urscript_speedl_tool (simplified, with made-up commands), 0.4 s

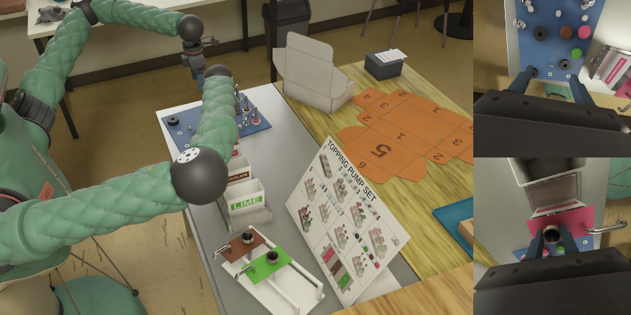R -96 929 1133, 0 100 1, -94 0 -33, 33. L -192 879 1368, 0 100 0, 33 0 -94, 72. Camera 1082, -4 68 74, 100 6 0

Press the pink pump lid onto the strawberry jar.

right: speedl(in_tool([0.001, -0.003, 0.051, 0.00, 0.00, 0.02]), a=5)
right: rq_move(192)
left: speedl(in_tool([0.000, 0.000, 0.000, 0.00, 0.00, 0.00]), a=5)
left: rq_move(88)
